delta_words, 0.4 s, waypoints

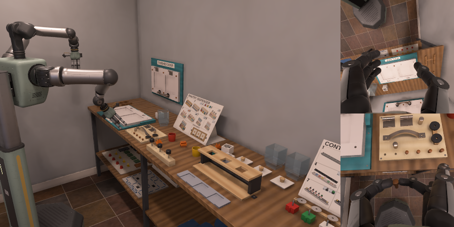R -385 683 1807, 46 82 33, 57 0 -82, 9, tips 0 -18 129, 23 91 138, 0 10 130, -23 83 143. L -764 346 2141, -1 100 -1, -27 1 96, 76, tips 0 48 145, 23 -46 147, 0 -46 146, -23 -46 147. Base. Camera 1619, 0 32 95, 100 0 0

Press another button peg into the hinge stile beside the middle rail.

R right 73 down 12 away 50 tipaway 12 cw 8 tipright 23 close 9t500504498i500500500m500495498r500500500 L away 1 open 1t500500500i500500500m500500500r500500500 B500500500
